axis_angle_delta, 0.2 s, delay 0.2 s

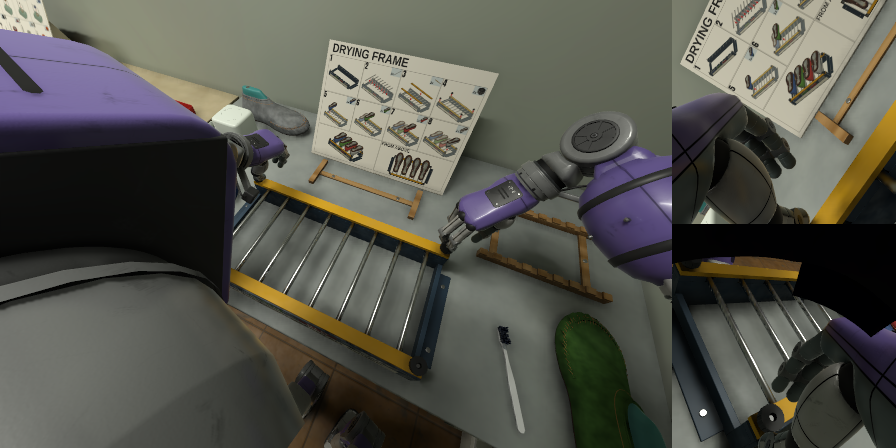R 455 3 131, 1 0 -100, -78 63 0, 36, tips 15 21 124, 24 72 126, 6 72 125, -10 40 66. L 343 434 129, 13 38 -92, -99 -1 -15, 36, tips 15 -22 124, 24 -72 125, 6 -72 125, -10 -40 66. Base. Head 40 57. Camera 122 45 541, 41 35 -84, 65 -76 0

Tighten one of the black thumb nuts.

right position: -0.6 1.6 -1.4; rotation: -0.01 0.03 1.00 11.7; gripper: 3.6; thumb: 0.0 0.0 0.0; index: 0.0 0.0 0.0; middle: 0.0 0.0 0.0; ring: 0.0 0.0 0.0
left position: -0.3 1.1 -0.1; rotation: -0.34 -0.10 0.93 17.6; thumb: 0.0 0.0 0.0; index: 0.0 0.0 0.0; middle: 0.0 0.0 -0.1; ring: 0.0 0.0 0.0
base: 0.0 0.0 0.0
